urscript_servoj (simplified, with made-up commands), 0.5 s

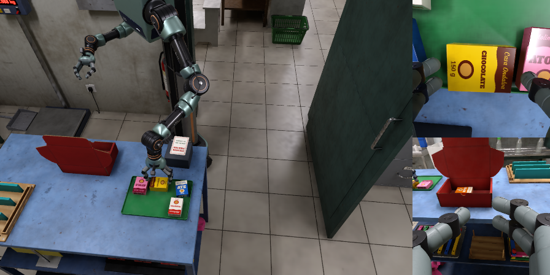R joints -26 15 121 82 -46 19, 421 -105 235, 61 76 -21, 78 -63 0, 24, tips 0 -21 146, 12 20 147, -12 20 147. L joints -1 49 75 45 -71 127, 419 592 58, 12 12 -99, 73 -68 0, 88, tips 0 53 145, 12 -52 147, -12 -52 147. Torso joints 881. Base. Camera 696 1332 1248, -39 -51 -77, -78 62 -2
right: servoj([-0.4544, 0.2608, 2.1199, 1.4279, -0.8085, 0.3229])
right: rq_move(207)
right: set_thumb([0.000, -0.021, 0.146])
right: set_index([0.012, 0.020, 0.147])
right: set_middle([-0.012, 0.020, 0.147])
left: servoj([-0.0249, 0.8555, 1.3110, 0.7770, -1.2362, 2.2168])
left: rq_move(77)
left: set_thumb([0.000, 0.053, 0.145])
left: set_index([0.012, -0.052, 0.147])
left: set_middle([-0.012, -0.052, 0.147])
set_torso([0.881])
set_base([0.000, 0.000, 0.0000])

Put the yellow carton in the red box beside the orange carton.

right: servoj([-0.4540, 0.2610, 2.1192, 1.4293, -0.8085, 0.3221])
right: set_index([0.012, 0.021, 0.147])
right: set_middle([-0.012, 0.021, 0.147])
left: servoj([0.0139, 0.8138, 1.2406, 0.7393, -1.2118, 2.1747])
left: rq_move(106)
left: set_thumb([0.000, 0.048, 0.145])
left: set_index([0.012, -0.044, 0.147])
left: set_middle([-0.012, -0.044, 0.147])
